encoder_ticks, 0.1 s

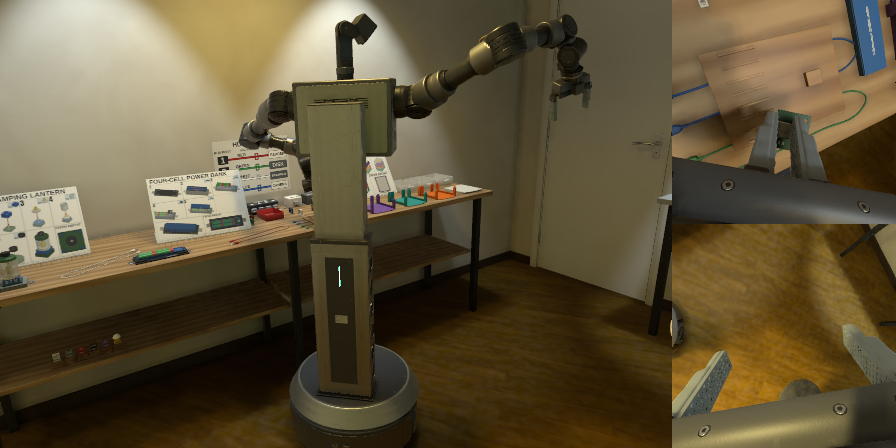R joints 56 139 -60 89 -69 33 -146, 103 -778 511, 41 -14 -90, 36 -88 30, 110. L joints 63 45 -101 125 -55 -50 -12, 413 221 107, 36 -15 -92, 21 -95 24, 14. Torso joints 876. Base. Camera -1686 -363 623, 93 23 -28, 22 -97 -4
2686,3625,1370,3062,1264,2424,387,110,2764,2563,904,3466,1425,1483,1914,14,876,0,0,2048

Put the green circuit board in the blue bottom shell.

2686,3625,1370,3062,1264,2424,387,110,2754,2617,910,3509,1425,1498,2007,0,876,0,0,2048
